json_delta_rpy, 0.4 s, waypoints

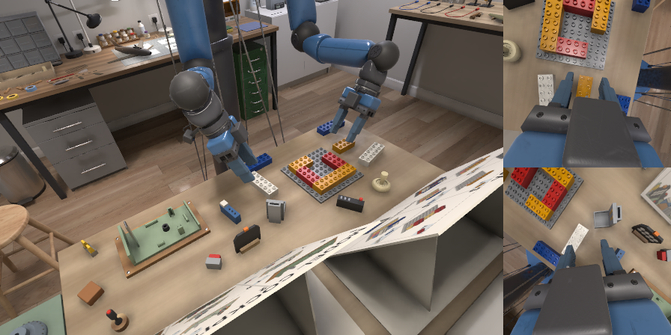R 373 -336 101, 37 25 -89, 57 -82 0, 50. L 454 -28 60, -12 -51 -85, -97 23 0, 50. Base. Camera 730 -670 530, -54 52 -66, 74 67 -8

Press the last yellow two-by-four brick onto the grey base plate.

{"right": {"position": {"x": 0.1, "y": 0.1, "z": -0.1}}, "left": {"position": {"x": 0.1, "y": -0.4, "z": -1.1}, "rotation": {"roll": 1.8, "pitch": -0.4, "yaw": -0.5}}, "base": {"forward": 0.0, "left": -0.1, "turn_left": 0.0}}
